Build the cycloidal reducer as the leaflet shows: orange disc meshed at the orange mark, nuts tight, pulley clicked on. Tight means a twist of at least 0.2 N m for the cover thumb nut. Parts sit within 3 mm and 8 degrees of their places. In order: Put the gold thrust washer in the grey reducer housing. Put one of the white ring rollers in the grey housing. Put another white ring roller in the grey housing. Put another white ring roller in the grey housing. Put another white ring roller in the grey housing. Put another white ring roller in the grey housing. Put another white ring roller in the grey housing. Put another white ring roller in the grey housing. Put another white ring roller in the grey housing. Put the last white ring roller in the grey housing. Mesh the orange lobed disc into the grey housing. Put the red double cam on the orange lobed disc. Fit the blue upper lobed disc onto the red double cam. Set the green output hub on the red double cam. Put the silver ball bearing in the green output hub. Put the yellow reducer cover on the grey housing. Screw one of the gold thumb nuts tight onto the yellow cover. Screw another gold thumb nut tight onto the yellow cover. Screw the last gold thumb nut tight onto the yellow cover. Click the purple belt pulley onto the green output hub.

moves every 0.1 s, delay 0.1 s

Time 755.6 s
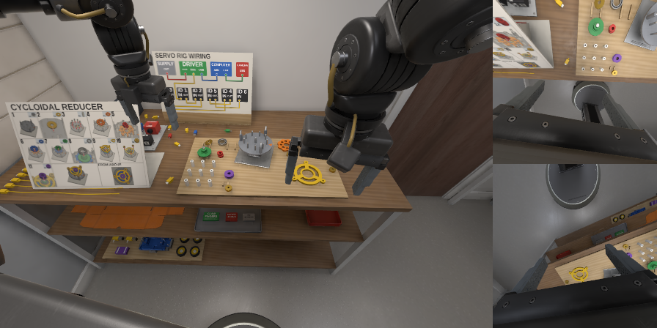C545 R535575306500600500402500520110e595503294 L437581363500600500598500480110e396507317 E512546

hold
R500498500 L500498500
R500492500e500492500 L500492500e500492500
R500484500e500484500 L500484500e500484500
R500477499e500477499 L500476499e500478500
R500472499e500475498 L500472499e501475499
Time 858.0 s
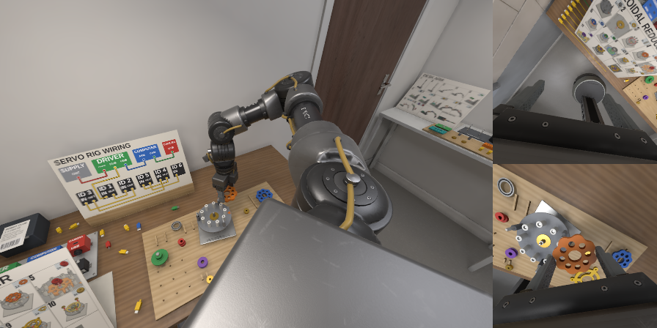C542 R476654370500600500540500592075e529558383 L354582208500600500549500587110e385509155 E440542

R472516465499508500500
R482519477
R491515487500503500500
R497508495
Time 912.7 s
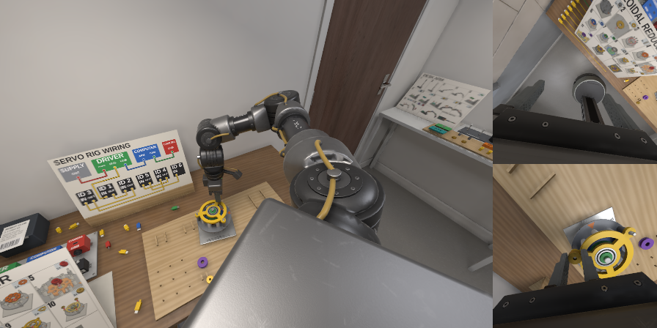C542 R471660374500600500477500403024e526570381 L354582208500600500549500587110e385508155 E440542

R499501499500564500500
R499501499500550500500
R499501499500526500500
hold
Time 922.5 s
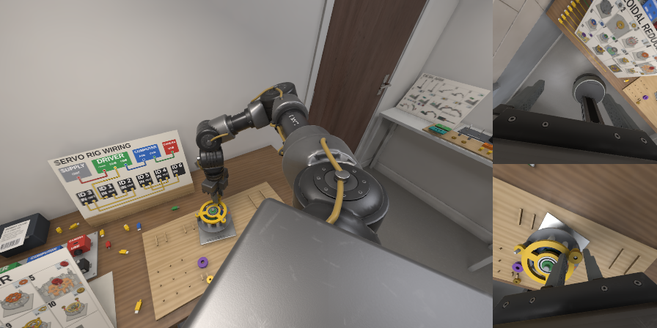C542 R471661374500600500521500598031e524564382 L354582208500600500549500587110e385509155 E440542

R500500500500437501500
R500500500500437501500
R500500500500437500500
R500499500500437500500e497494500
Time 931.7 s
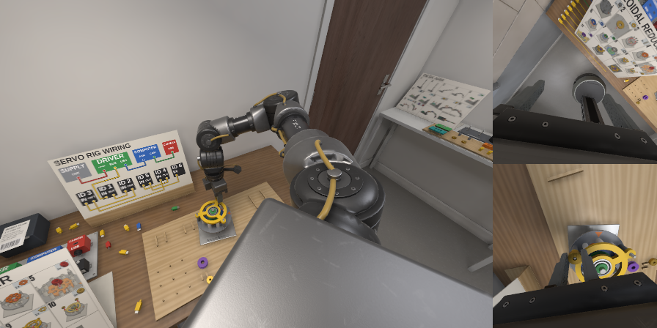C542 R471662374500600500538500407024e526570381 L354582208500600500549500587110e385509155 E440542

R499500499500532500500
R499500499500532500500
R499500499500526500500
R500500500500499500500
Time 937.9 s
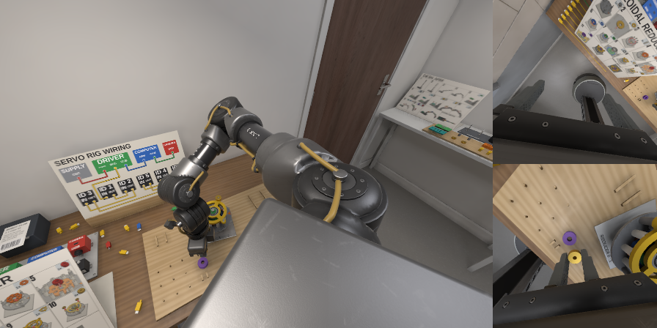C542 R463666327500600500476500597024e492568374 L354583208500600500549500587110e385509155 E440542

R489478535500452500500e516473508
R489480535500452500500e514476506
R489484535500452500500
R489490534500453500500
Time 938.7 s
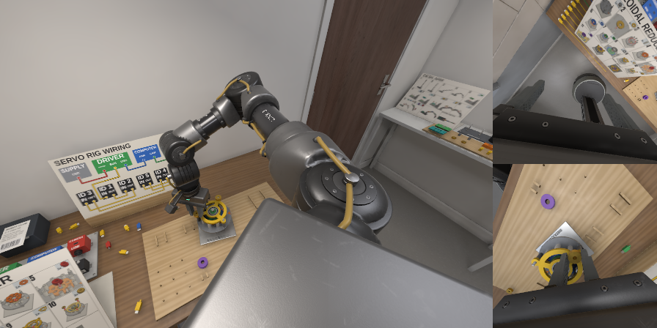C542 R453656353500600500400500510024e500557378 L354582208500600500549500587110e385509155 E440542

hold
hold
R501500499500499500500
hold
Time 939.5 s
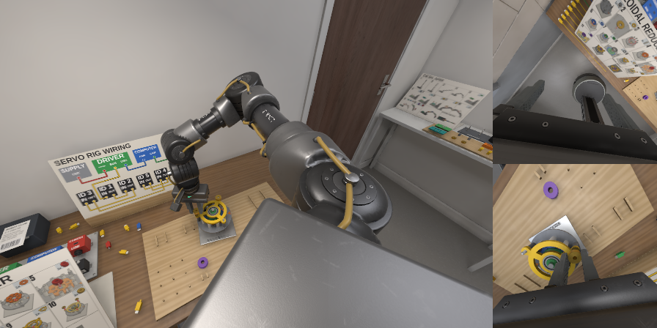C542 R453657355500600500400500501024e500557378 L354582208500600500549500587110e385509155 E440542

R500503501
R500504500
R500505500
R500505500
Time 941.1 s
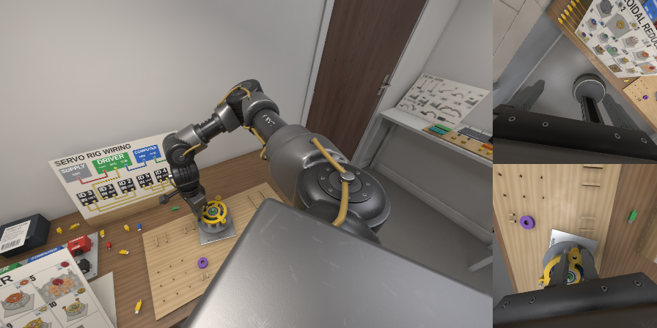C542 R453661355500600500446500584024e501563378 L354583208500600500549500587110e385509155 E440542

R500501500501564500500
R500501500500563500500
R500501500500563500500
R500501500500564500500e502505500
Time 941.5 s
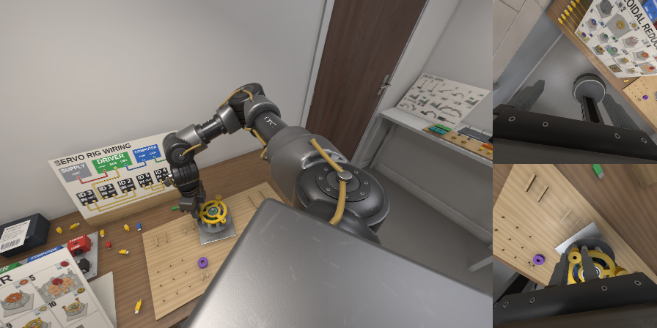C542 R453660355500600500531500595024e502565379 L354582208500600500549500587110e385509155 E440542

R500501500500563500500
R500501500500564500500
R500501500500563500500
R500501500500564500500
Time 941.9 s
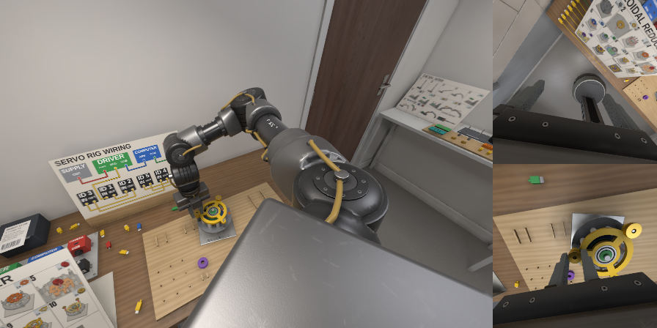C542 R453661355500600500593500535024e503568378 L354583208500600500549500587110e385509155 E440542

R500502501500564500500e501503500
R500502501500563500500e497494500
R500502501500563500500
R500502501500563500500
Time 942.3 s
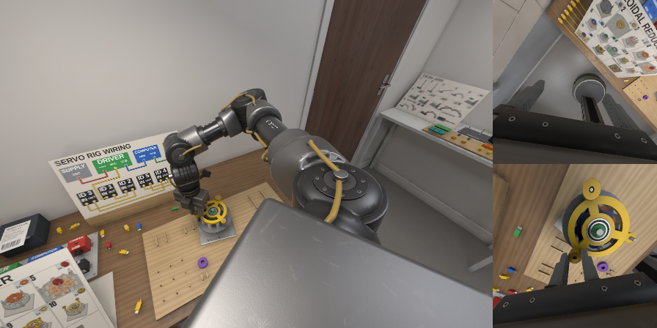C542 R453661355500600500586500449024e503567379 L354583208500600500549500587110e385509156 E440542

R500502500500563500500e499505499
R500502500500563500500e498496500
R500502500500564500500
R500502500500564500500
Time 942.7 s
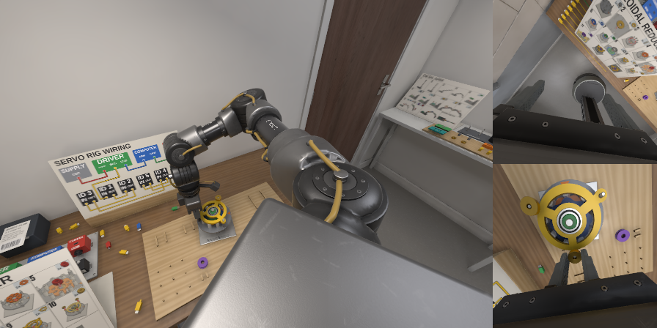C542 R453661355499600500516500401024e503567379 L354583208500600500549500587110e385509155 E440542

R500502500500564500500
R500502500500560500500e502505500
R500502500500539500500
hold
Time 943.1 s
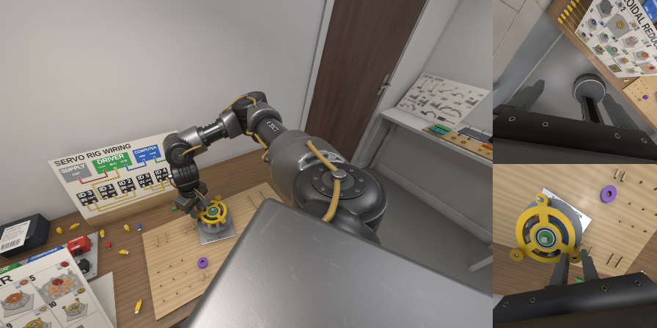C542 R453661355500600500442500418024e503569378 L354583208500600500549500587110e385509155 E440542

hold
hold
R500500500500500500500
hold
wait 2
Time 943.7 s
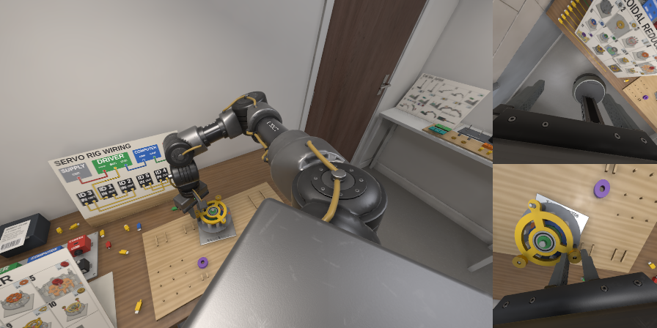C542 R453661355500600500440500420024e504569378 L354583208500600500549500587110e385509155 E440542

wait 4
R500500500500500500514
R500500500500500500508
hold
hold
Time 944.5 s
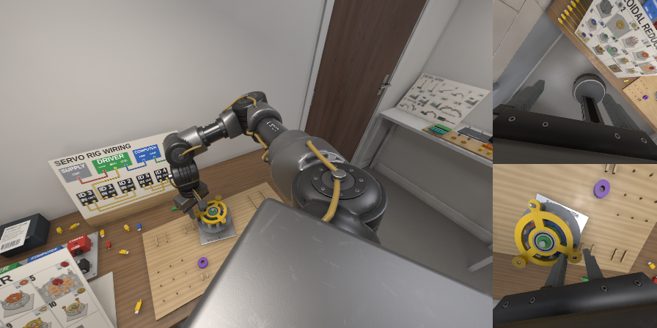C542 R453661355500600500440500420038e504569378 L354583208500600500549500587110e385509155 E440542

hold
hold
R500500500500494500500
R500501500500473500500
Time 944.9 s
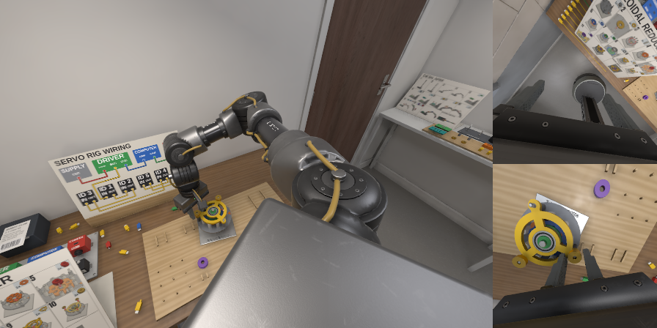C542 R453661355500600500442500418032e504569378 L354583208500600500549500587110e385509155 E440542

R500501500500451500500
R501501500500439500500
R501500500500436500500e497493500
R500500500500436500500
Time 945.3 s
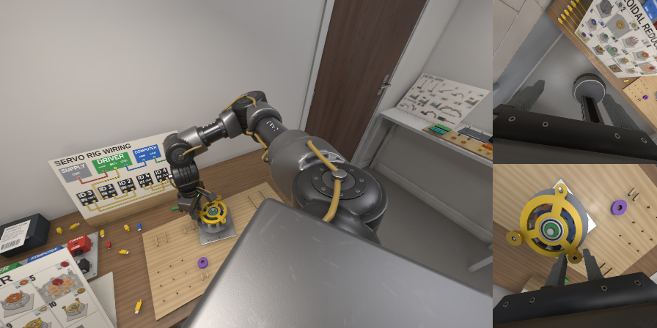C542 R453661355500600500515500401032e503568378 L354583208500600500549500587110e385509155 E440542

R500500500500437500500
R500500500500437500500e497492500
R500500500500436500500
R500499500500437500500
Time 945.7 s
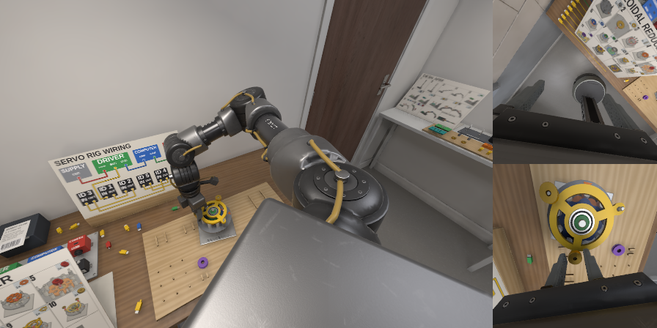C542 R453661355500600500586500449032e502565378 L354583208500600500549500587110e385509155 E440542

R500500499500436500500
R500500499500436500500
R500500500500436500500e495493499
R500499500500436500500
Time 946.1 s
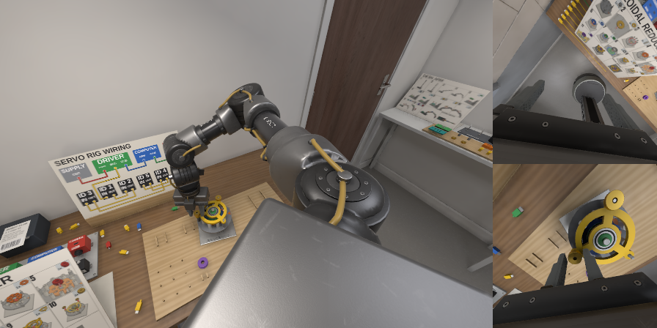C542 R453661355500600500597500524032e501563378 L354583208500600500549500587110e385509155 E440542

R500500500500437500500
R501500500500437500500e498491500
R500500500500437500500
R500499500500436500500
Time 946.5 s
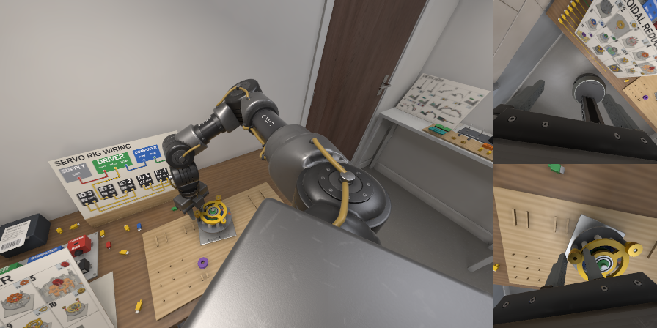C542 R453660355500600500531500595032e499559378 L354582208500600500549500587110e385508155 E440542

R500499500500437500500
R500500500500437500500e497492499 Le499500500
R500500500499437500500
R500500500499437500500
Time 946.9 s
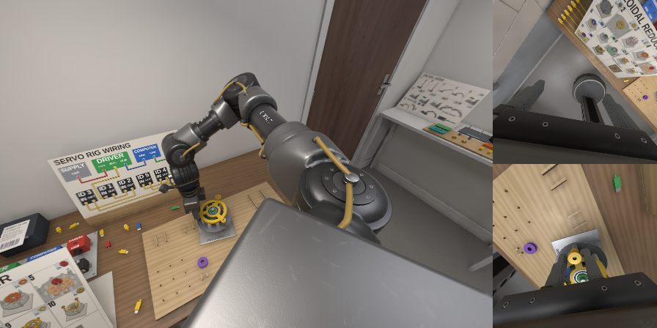C542 R453661355500600500455500590032e498557377 L354582208500600500549500587110e385509155 E440542

R501500500500437500500e501501501
R500500500500437500500
R501500500500442500481
R500500500500464500500
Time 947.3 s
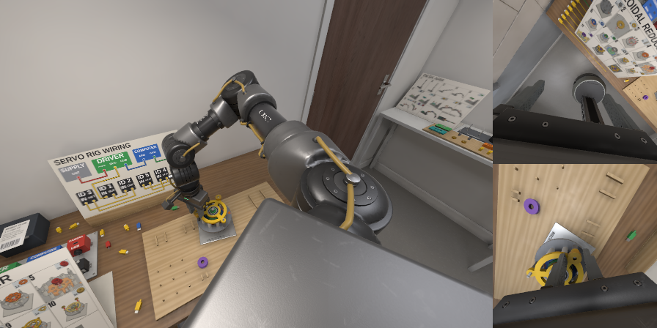C542 R453660355500600500403500523032e498556377 L354582208500600500549500587110e385509155 E440542

R500500500500486500500
R500500500
R500500500500505500500
R500500500500527500500
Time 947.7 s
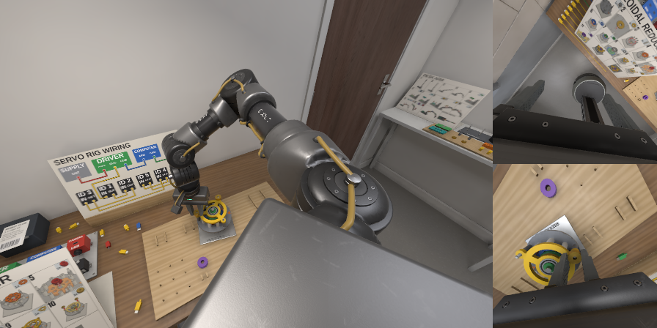C542 R453660355500600500400500502024e497556377 L354582208500600500549500587110e385509155 E440542

R500500500500549500500
R500500500500562500500e503505501
R500500500500563500500
R500500500500563500500
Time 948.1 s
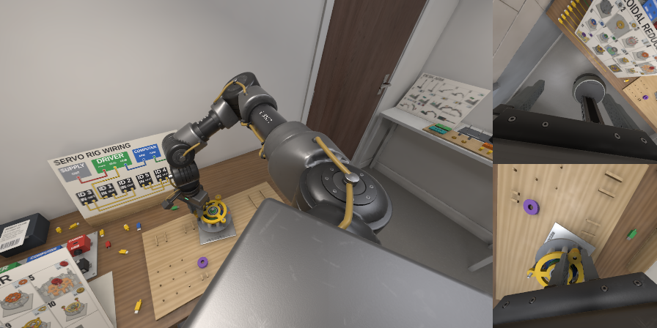C542 R453661355500600500423500564024e499559378 L354582208500600500549500587110e385509155 E440542

R500500500500563500500
R500500500500564500500
R500500500500564500500e501505500
R500500500500563500500
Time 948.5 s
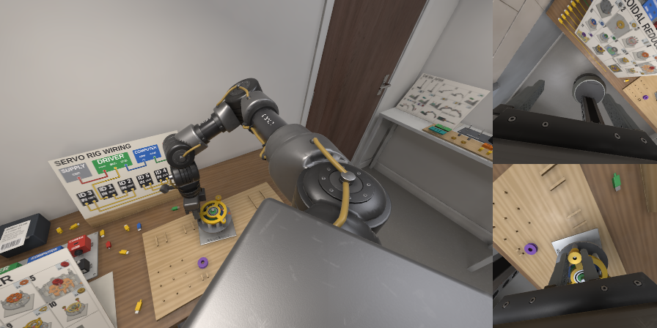C542 R453661355500600500501500600024e500562378 L354583208500600500549500587110e385509155 E440542

R500500500500563500500
R500500500500564500500
R500500500500564500500e501504500
R500500501500564500500
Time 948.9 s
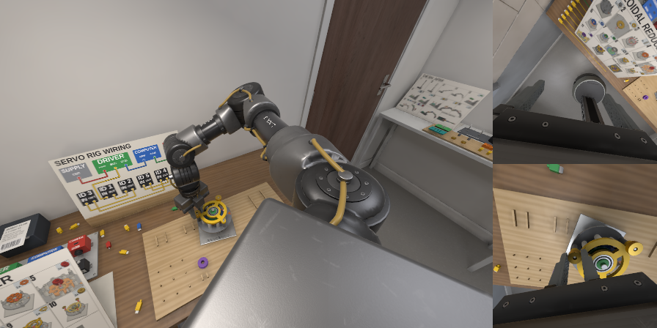C542 R453661355500600500585500553024e502564378 L354583208500600500549500587110e385509155 E440542

R500500501500563500500
R500500501500564500500
R500500501500563500500
R500500501500563500500
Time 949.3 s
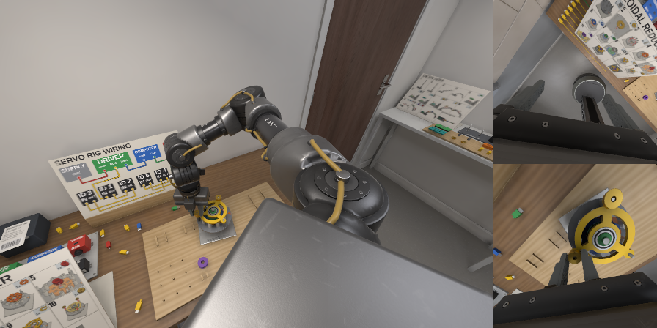C542 R453661355500600500598500478024e503567379 L354582208500600500549500587110e385509155 E440542

R500500501500564500500e499504499
R500500501500563500500
R500500500500563500500e499498500
R500500500500563500500e499498500
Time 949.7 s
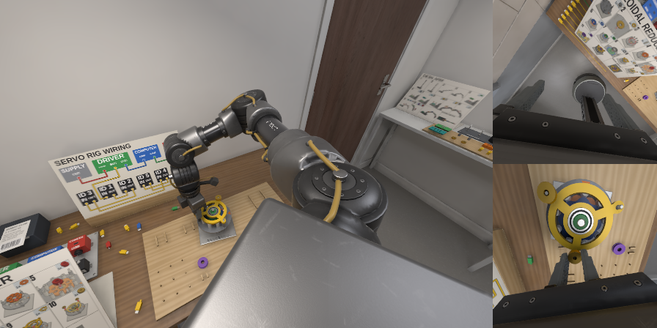C542 R453661355500600500545500411024e503569379 L354583208500600500549500587110e385509155 E440542

R501500500500564500500
R501500500500564500500e501503500
R501500500500558500500
R501500500500536500500
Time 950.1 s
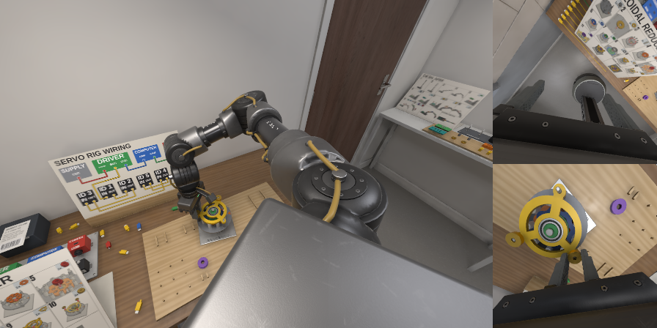C542 R453661355500600500459500409024e503569378 L354583208500600500549500587110e385509155 E440542

hold
hold
R500500500500500500514
R500500500500500500507
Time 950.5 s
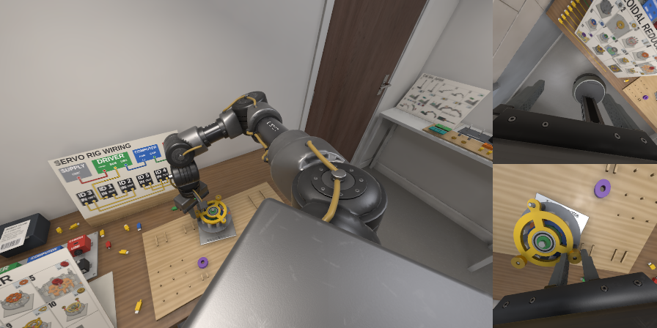C542 R453661355500600500441500420024e504569378 L354582208500600500549500587110e385509155 E440542

hold
hold
hold
R500500500500485500500
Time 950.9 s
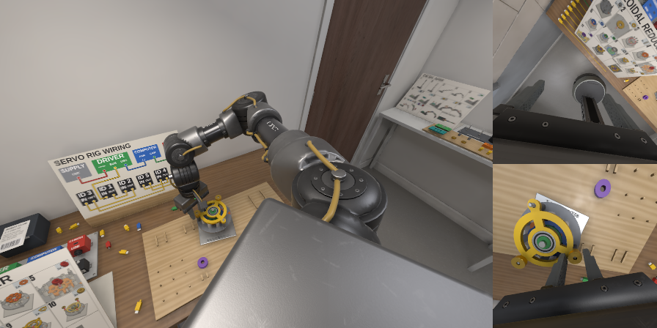C542 R453661355500600500440500420031e504569378 L354582208500600500549500587110e385509155 E440542

R500500500500461500500
R500500500500443500500e497493500
R500500500500437500500
R500500500500436500500
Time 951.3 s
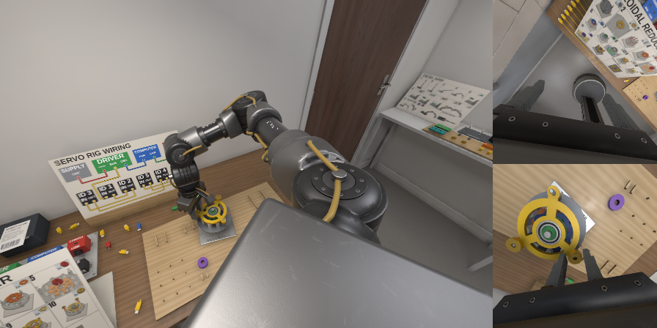C542 R453661355500600500492500400031e503568378 L354582208500600500549500587110e385509155 E440542

R501500500500436500500
R500499500500437500500e497492500
R500500500500437500500
R500500500500437500500
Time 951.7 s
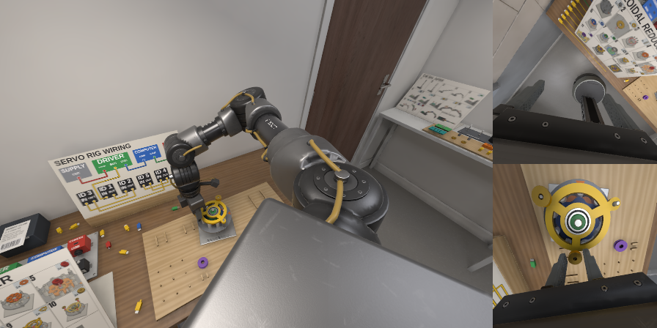C542 R453661355500600500580500440031e502565378 L354583208500600500549500587110e385509155 E440542

R500500499500437500500
R500499499500437500500e495493499
R500500500500437500500
R500500500500437500500
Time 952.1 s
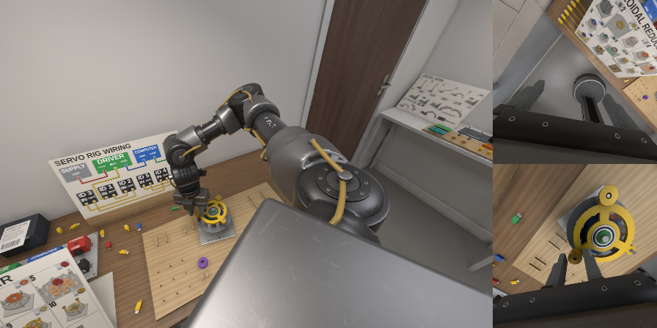C542 R453662355500600500599500514031e500563378 L354583208500600500549500587110e385509155 E440542

R500500500500436500500e498492500
R500499500500437500500
R500499500500437501500
R500500500500437500500e497490499
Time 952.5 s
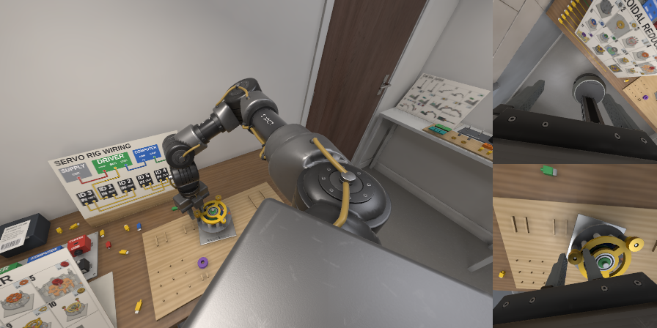C542 R453661355500600500542500591031e499560378 L354582208500600500549500587110e385509155 E440542

R501500500500437500500
R500500500500437500500
R500500500500436500500
R500500500500436500500e500499500 Le500500500
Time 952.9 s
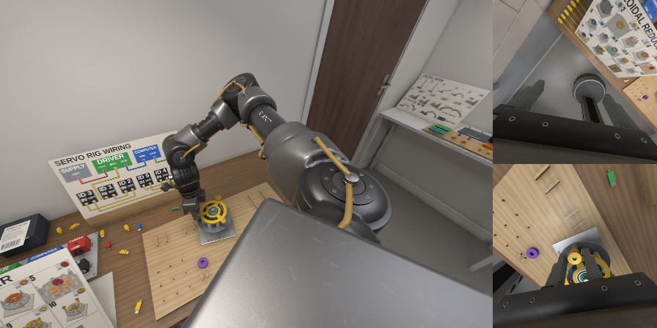C542 R453662355500600500466500594031e498557377 L354583208500600500549500587110e385509155 E440542

R500499500500437500500
R501500500500437500500
R500500500500436500482
R500500500500452500500
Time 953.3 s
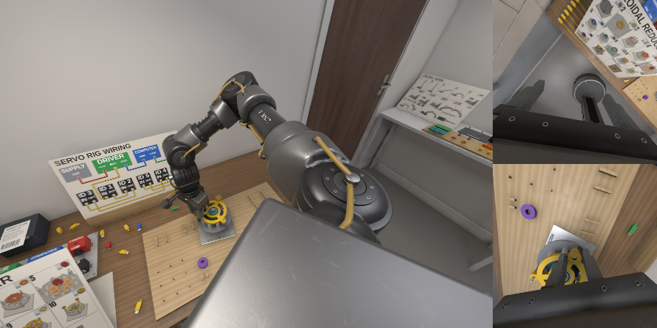C542 R453661355500600500406500533031e497556377 L354583208500600500549500587110e385509155 E440542

R500500500500476500500
hold
hold
R500500500500516500500
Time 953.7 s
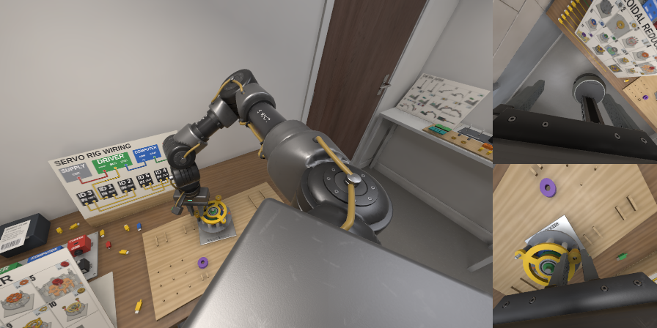C542 R453661355500600500400500501023e497556377 L354583208500600500549500587110e385509155 E440542

R500500500500539500500
R500500500500557500500
R500500500500563500500e503507501
R500500500500563500500
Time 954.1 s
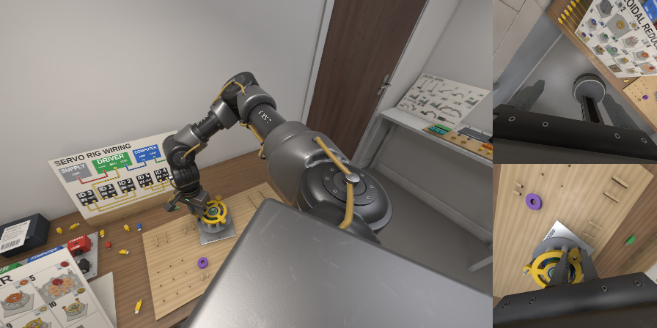C542 R453662355500600500416500555023e498558378 L354583208500600500549500587110e385509155 E440542

R500500500500563500500
R500500500500564500500e504507501
R500500500500564500500
R499500500500563500500
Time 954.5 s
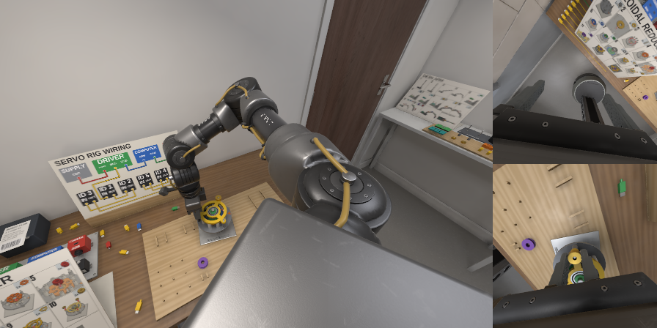C542 R453662355500600500490500599023e500561378 L354583208500600500549500587110e385509155 E440542

R499500500500563500500e504505501
R499500500500564500500
R500500501500563500500
R500500501501564500500
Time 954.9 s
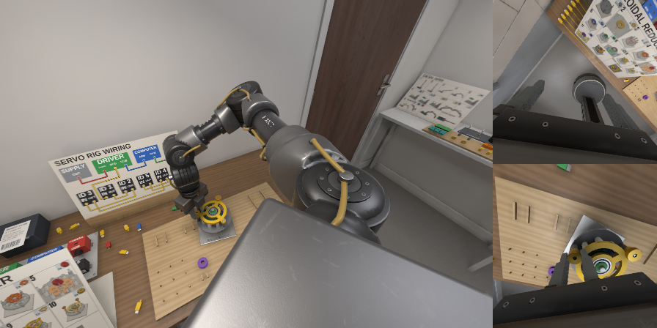C542 R453662355500600500570500571023e501564378 L354583208500600500549500587110e385509155 E440542

R500500501501564500500e501504500
R500500501501563500500
R500500501500563500500
R500500501500563500500
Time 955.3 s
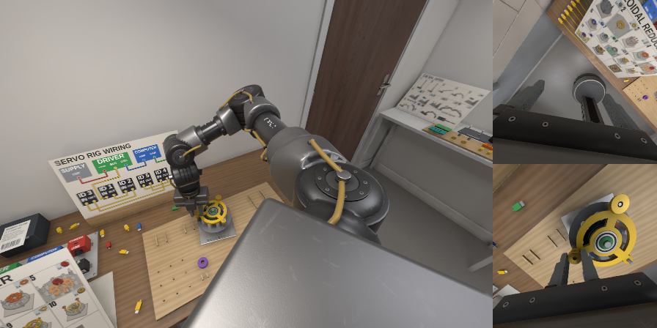C542 R453661355500600500599500490023e502566378 L354582208500600500549500587110e385509155 E440542

R500500501500564500500
R500500501501563500500e502505500
R500500501500564500500
R500500500500564500500e500500500
